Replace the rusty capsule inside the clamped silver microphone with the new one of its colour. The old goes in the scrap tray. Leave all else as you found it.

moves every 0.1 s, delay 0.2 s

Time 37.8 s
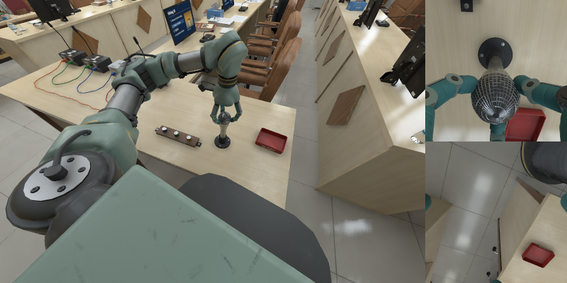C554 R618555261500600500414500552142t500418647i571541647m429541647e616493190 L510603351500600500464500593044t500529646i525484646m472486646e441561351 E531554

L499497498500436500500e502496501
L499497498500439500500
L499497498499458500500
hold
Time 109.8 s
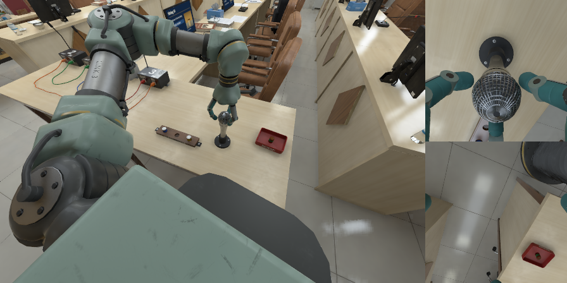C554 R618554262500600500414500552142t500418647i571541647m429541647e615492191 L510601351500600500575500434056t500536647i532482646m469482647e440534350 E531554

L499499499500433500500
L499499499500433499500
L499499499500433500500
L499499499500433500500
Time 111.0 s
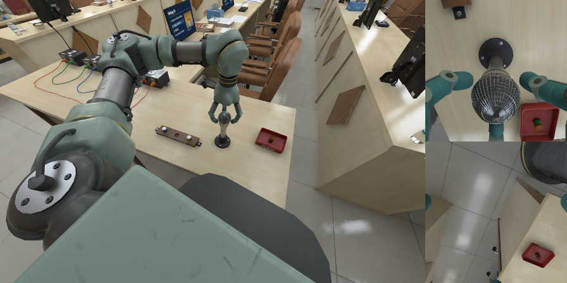C554 R618554262500600500414500552142t500418647i571541647m429541647e615492191 L510601351500600500481500598057t500537647i532482646m468482647e440548352 E531554

L500499499500433500500
L500499499500433499500
L499499499500437500500
L499499499500457500500
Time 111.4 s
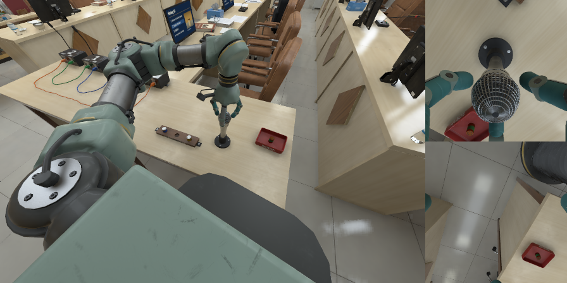C554 R618554262500600500414500552142t500418647i571541647m429541647e615492191 L510601351500600500413500549057t500537647i532482646m468482647e441553352 E531554

L499499499500480500500
hold
hold
hold
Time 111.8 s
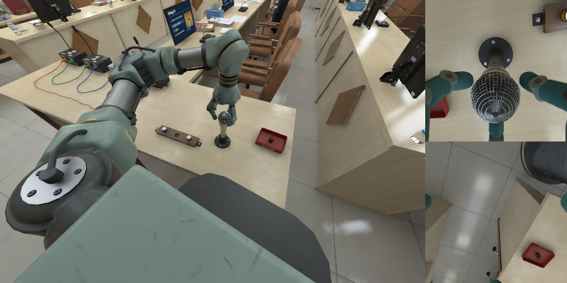C554 R618554262500600500414500552142t500418647i571541647m429541647e615492191 L510601351500600500400500502057t500537647i532482646m468482647e441556352 E531554

Lt500495500i496502500m505502500
hold
Lt500495500i496502500m505502500
Lt500495500i496502500m501501500
Lt500497499i496502499m504503499
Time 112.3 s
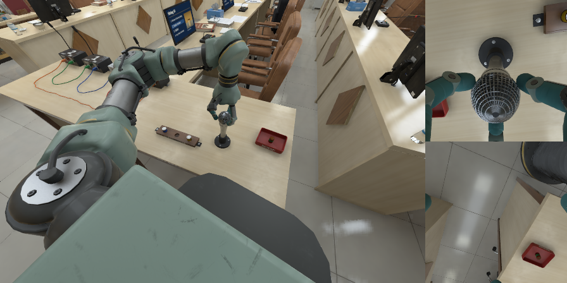C554 R618554262500600500414500552142t500418647i571541647m429541647e615492191 L510601351500600500400500503049t500532647i528484647m472483647e441556352 E531554

L499499499500503500500t500490496i487507495m514508494
L499499499500513500500t500483493i478513490m523513489
L499499499500525500500t500481493i476514489m525514488
L499498499500540500500i477514489
L499498499500552500500
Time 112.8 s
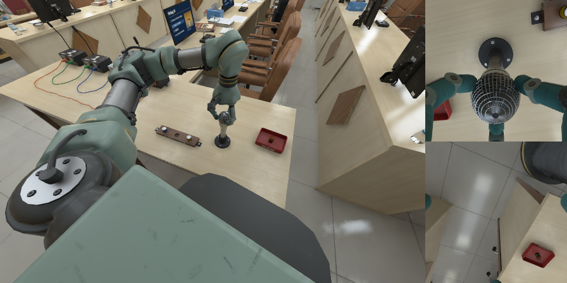C554 R618554262500600500414500552142t500418647i571541647m429541647e615492191 L510602351500600500403500523045t500530646i526484646m473485646e441555352 E531554

L499498500500558500500
L499498499500560500500
L499498499500561500500
L499498499500561500500
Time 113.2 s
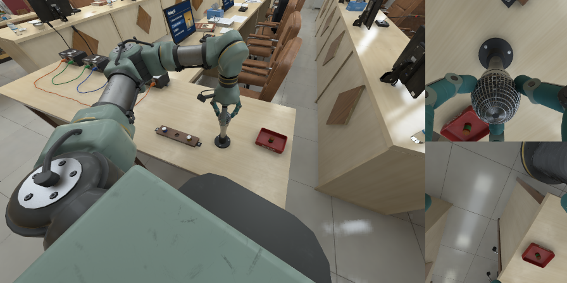C554 R618554261500600500414500552142t500418647i571541647m429541647e615492191 L510602351499600500436500577045t500530646i526484646m473485646e440550352 E531554

L499498499500561500500
L499498499500561500500t500482493m526512488
L499498499500561500500
L499498499500561500500
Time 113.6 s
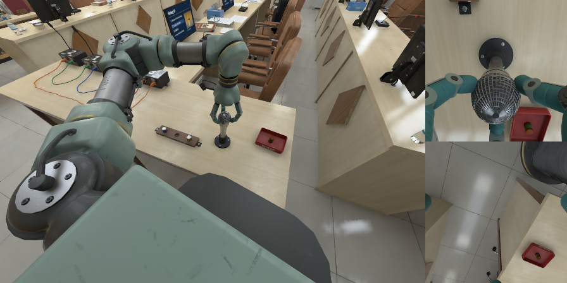C554 R618554261500600500414500552142t500418647i571541647m429541647e615492191 L510602351499600500519500598045t500530646i526484646m473485646e440545351 E531554

L499498499500561500500
L499498499500561500500
L499498499500561500500i479515489m526511489
L498498499500561500500
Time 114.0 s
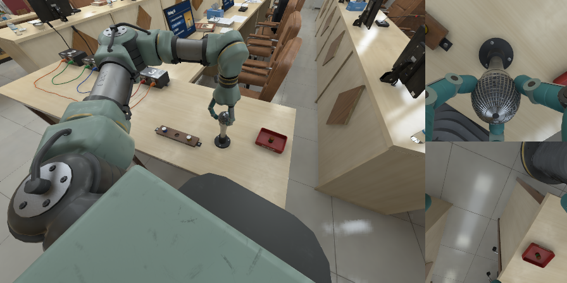C554 R618554261500600500414500552142t500418647i571541647m429541647e615492191 L510602351500600500577500564045t500530646i526484646m473485646e440541351 E531554

L498498499500561500500
L498498499500561500500
L498498500500561500500
L498498500500561500500
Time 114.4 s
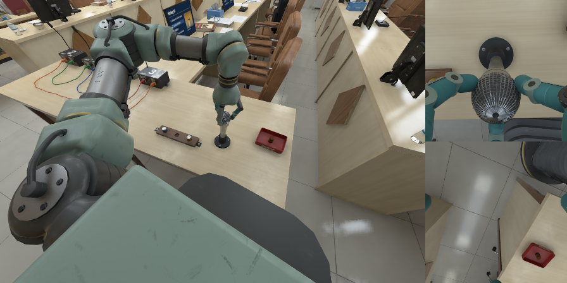C554 R618554261500600500414500552142t500418647i571541647m429541647e615492191 L510602351500600500600500490045t500530646i527485646m474485646e439537350 E531554

L499498500500561500500
L499498500500561500500
L499498500500561500500
L499498500500561500500
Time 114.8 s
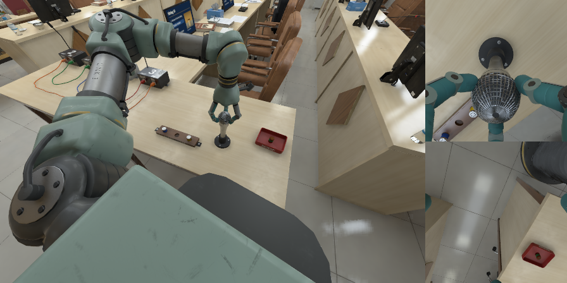C554 R618554261500600500414500552142t500418647i571541647m429541647e615492191 L510602351500600500563500423045t500530646i527485646m474485646e440534350 E531554

L499498500501561500500
L499498500501557500500i477513489m524512489
L499498500500539500500
L499498500500519500500
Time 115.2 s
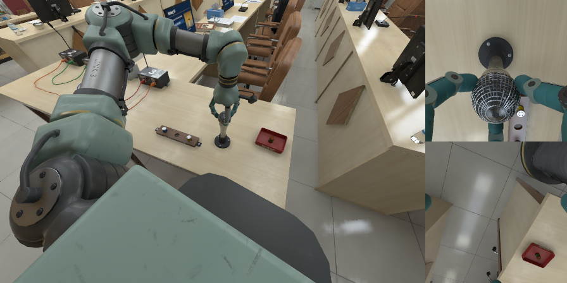C554 R618554262500600500414500552142t500418647i571541647m429541647e615492191 L510602351500600500484500401045t500530646i527485646m474485646e440531349 E531554

hold
hold
hold
Lt500490497i488507496m513506496
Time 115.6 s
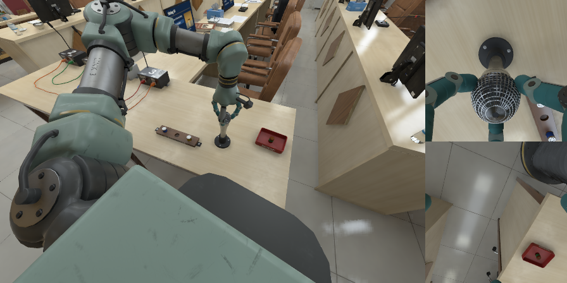C554 R618554262500600500414500552142t500418647i571541647m429541647e615492191 L510602351500600500475500403046t500531646i528485646m473484646e440530349 E531554

Lt500499500i499500500m501500500
L499498500500499500500t500501500i501499500m499499500
L499499499500497500500t500502500i502499500m498499500
L499499499500489500500t500503500i503498500m497498500
L499499499500479500500
L499499499500462500500
L499499499500447500500t500501500m499499500
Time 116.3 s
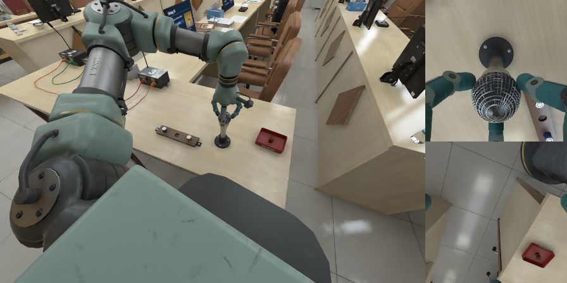C554 R618554262500600500414500552142t500418647i571541647m429541647e615492191 L510602351500600500487500401054t500535647i531483646m470483647e440531349 E531554

L499499499500438500500t500502500m499499500
L499499499500435500500
L499499499500435500500i501499500m499500500
L499499499500435500500m499500500
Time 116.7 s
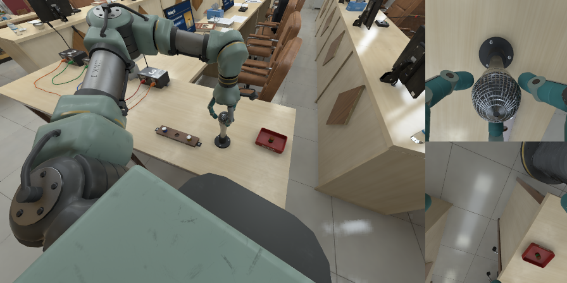C554 R618554262500600500414500552142t500418647i571541647m429541647e615492191 L510602351500600500557500418056t500536647i531482646m469482647e440534350 E531554

L499499499501435500500
L499499499501435500500
L499499499500435500500
L499499499500434500500
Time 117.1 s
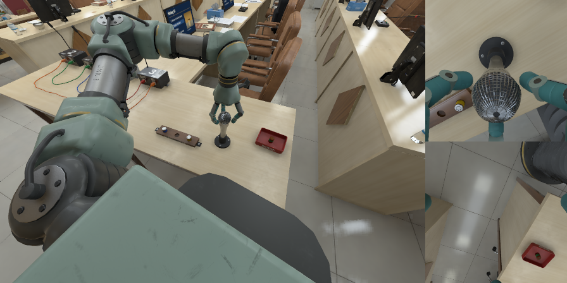C554 R618554262500600500414500552142t500418647i571541647m429541647e615492191 L510602351500600500597500477058t500537647i532482646m468482647e440537351 E531554

L499499500500434500500
L499499500500435500500
L499499499500435500500
L499499499501435500500
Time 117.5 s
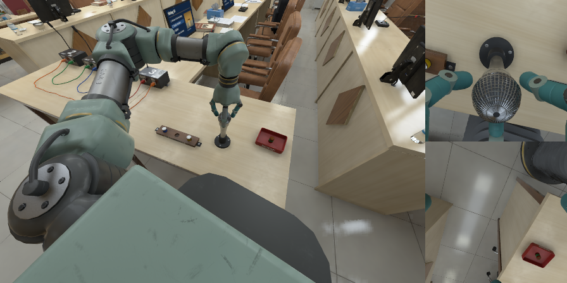C554 R618554262500600500414500552142t500418647i571541647m429541647e615492191 L510602351500600500575500566058t500537647i532482646m468482647e440542351 E531554

L499499499501435500500
L499499499500435500500
L499499499500435499500
L499499499500435500500
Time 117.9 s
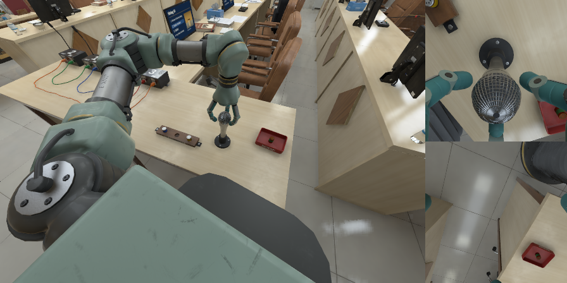C554 R618554262500600500414500552142t500418647i571541647m429541647e615492191 L510602351500600500511500599058t500537647i532482646m468482647e440546352 E531554

L499499499500435500500
L500499499500435500500
L500498499501435500500
L500499499500439500500
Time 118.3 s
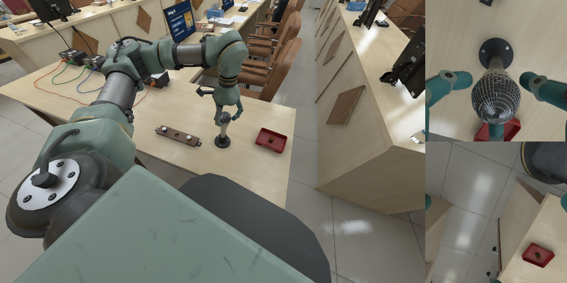C554 R618554262500600500414500552142t500418647i571541647m429541647e615492191 L510602351500600500434500575058t500537647i532482646m468482647e440551352 E531554

L499499499500458500500
L499499500500480500500
hold
hold
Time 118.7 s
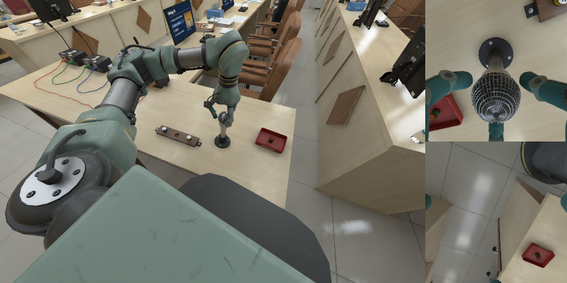C554 R618554262500600500414500552142t500418647i571541647m429541647e615492191 L510602351500600500401500516058t500537647i532482646m468482647e441555352 E531554

hold
Lt500495500i496502500m504502500
L499499499
Lt500495500i496502500m504502500
Lt500495500i496502500m504502500
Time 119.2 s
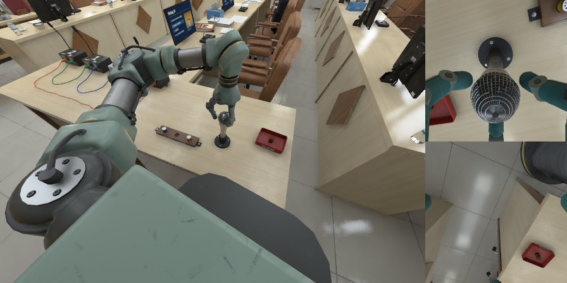C554 R618554262500600500414500552142t500418647i571541647m429541647e615492191 L510602351499600500401500516054t500534647i531482646m470483647e441555352 E531554

Lt500499500i496502500m504503500
L499499499500503500500t500496499i495503499m505503499
L499499499500513500500t500488496i486508494m515508494
L499499499500525500500t500481492i477513489m523513488
L499499499500541500500t500480492i476514488m525514488
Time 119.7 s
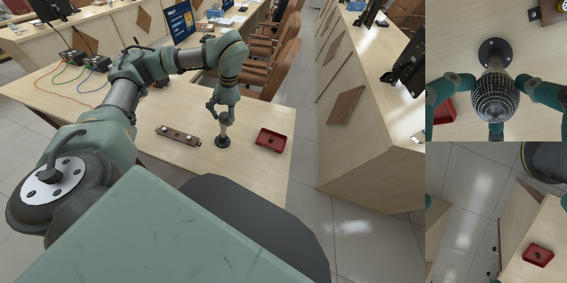C554 R618554262500600500414500552142t500418647i571541647m429541647e615492191 L510602351499600500402499521047t500531647i527484647m473485647e441555352 E531554

L499498499500553500500i477514489
L499498499500560500500
L499498499500561500500
L499498499500562500500
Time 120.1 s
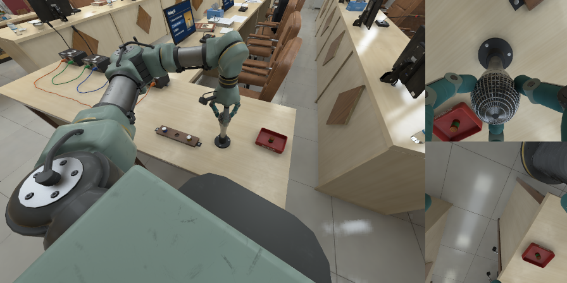C554 R618554261500600500414500552142t500418647i571541647m429541647e615492191 L510602351499600500432499574045t500530646i527484646m473485646e440551352 E531554

L499498499500562500500
L499498499500562500500
L499498499500562500500
L499498499500562500500
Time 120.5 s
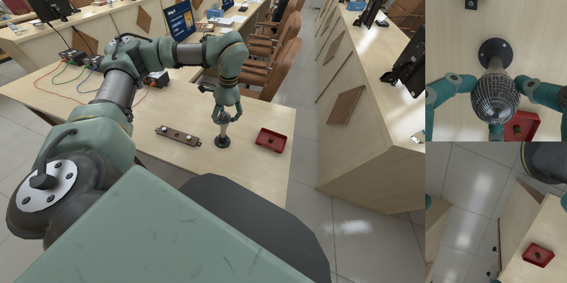C554 R618554261500600500414500552142t500418647i571541647m429541647e615492191 L510602351500600500496500600045t500530646i527484646m473485646e440546351 E531554

L499498499500562500500
L498498499500563500500
L498498499500563500500
L498498499500562500500
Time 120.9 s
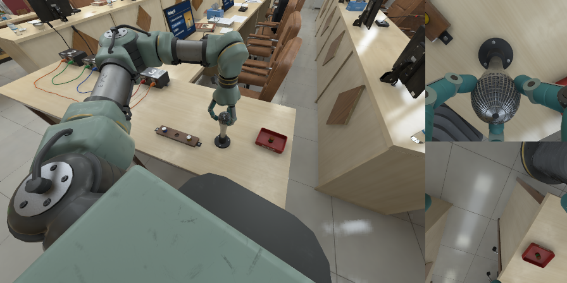C554 R618554261500600500414500552142t500418647i571541647m429541647e615492191 L510602351500600500568500573045t500530646i527484646m473485646e439541351 E531554

L498498499500562501500
L498498499500562501500
L498498499500561500500
L498498500500554500500
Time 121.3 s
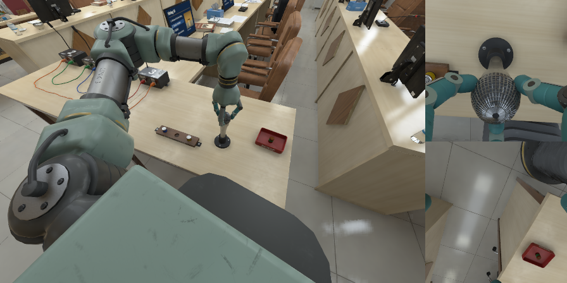C554 R618554261500600500414500552142t500418647i571541647m429541647e615492191 L510602351500600500600500491045t500530646i527485646m474485646e440537350 E531554

L498498500500546500500
L499498500500536500500
L499498500500528500500
L498498500500523500500
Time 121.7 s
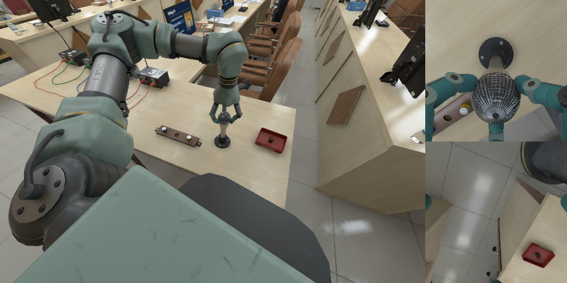C554 R618554261500600500414500552142t500418647i571541647m429541647e615492191 L510602351500600500579500439045t500530646i527485646m474485646e440535350 E531554

L498498500500521500500i478514489m524512488
L498498500501521500500
L498498500501522500500
L498498500501522500500
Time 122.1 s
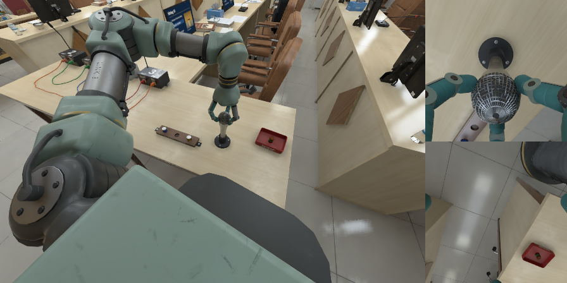C554 R618554262500600500414500552142t500418647i571541647m429541647e615492191 L510602351500600500554500416045t500530646i526484646m473486646e440534350 E531554

L498498500500521500500i479516489m526509488
L499498500500517500500
L499498500500512500500i480519489m527505489
L499498500500509500500
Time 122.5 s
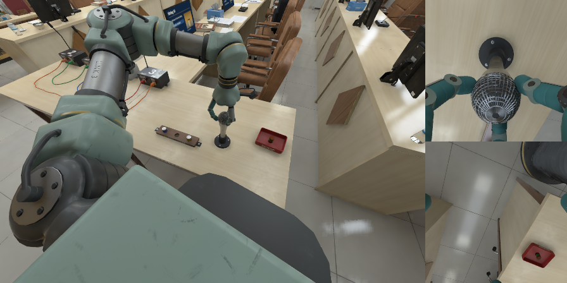C554 R618554262500600500414500552142t500418647i571541647m429541647e615492191 L510602351500600500533500406045t500530646i525482646m472489646e440533350 E531554

L499498500500508500500
L499498500500508500500i481520489m528504489
L499498500501508500500
L499499499500500500500
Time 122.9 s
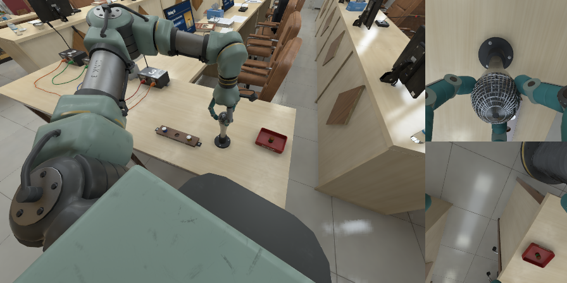C554 R618554262500600500414500552142t500418647i571541647m429541647e615492191 L510602351500600500522500402044t500530646i525482646m472489646e440532350 E531554

Li482521489
hold
hold
hold
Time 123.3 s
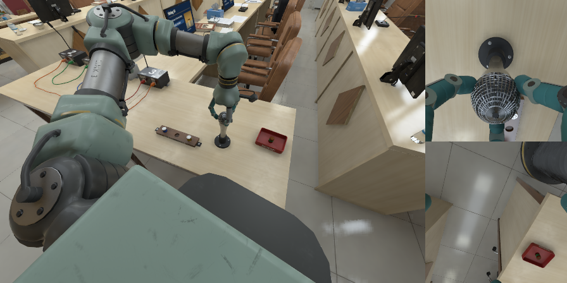C554 R618554262500600500414500552142t500418647i571541647m429541647e615492191 L510602351500600500523500403045t500530646i526483646m474486646e440532350 E531554

Lt500483493i481516490m521509491
Lt500492498i492508497m511503497
Lt500501500i501500500m500499500
Lt500502500i502500500m499499500
Lt500503500i502499500m498498500
Lt500503500i503499500m497498500
Lt500509500i508496500m492495500
Lt500511500i510495500m490494500
Lt500509500
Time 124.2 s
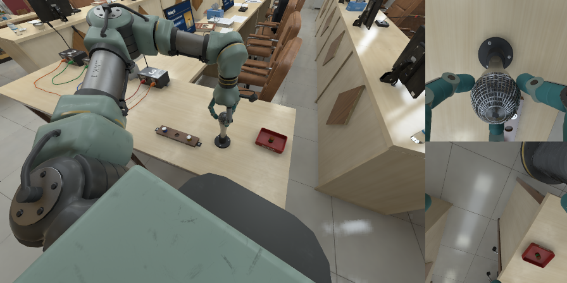C554 R618554262500600500414500552142t500418647i571541647m429541647e615492191 L510603351500600499522500402052t500534646i530482646m471484646e440532350 E531554

Lt500505500m495497500
hold
Lm499499500
hold
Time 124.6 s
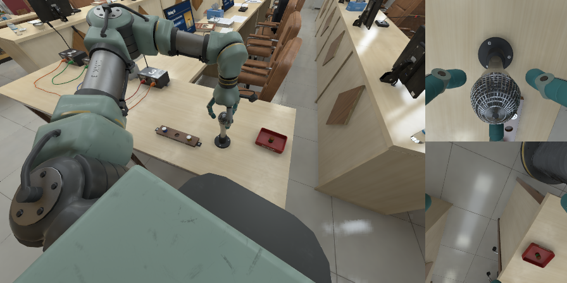C554 R618554262500600500414500552142t500418647i571541647m429541647e615492191 L510603351500600499522500402073t500545646i538477646m461478646e440532350 E531554

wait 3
L499498500
L499491500
L499481499
L499469499
L498460498
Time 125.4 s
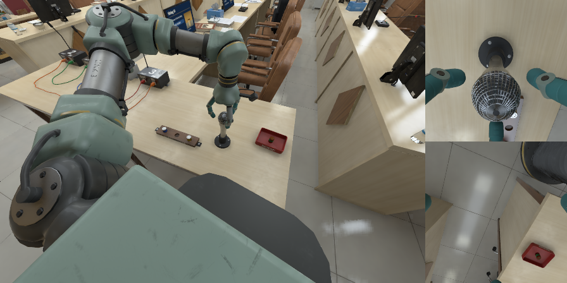C554 R618554262500600500414500552142t500418647i571541647m429541647e615492191 L510598351500600500522500402074t500545646i538477646m461478646e440531349 E531554

L490457498
L480459498
L467468498
L457476497
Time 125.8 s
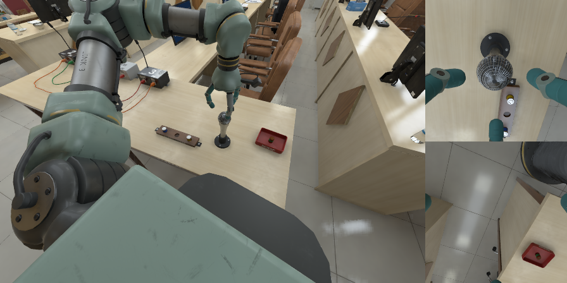C554 R618554262500600500414500552142t500418647i571541647m429541647e615492191 L505584351500600500522500402074t500545646i538477646m461478646e436523346 E531554

L452482496
L452484496
L459487497
L469490498
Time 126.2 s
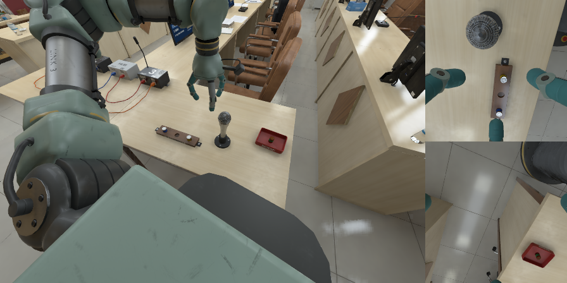C554 R619554262500600500414500552142t500418647i571541647m429541647e616492191 L491578350500600500522500402074t500545646i538477646m461478646e421521341 E531554

L481493498
hold
hold
L500499499501500500500
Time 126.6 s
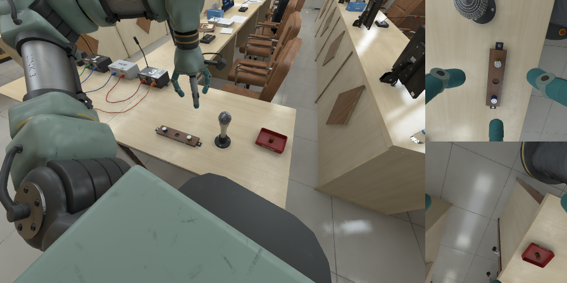C554 R619554262500600500414500552142t500418647i571541647m429541647e616492191 L482575349500600499522499402074t500545646i538477646m461478646e413522337 E531554

hold
hold
hold
hold
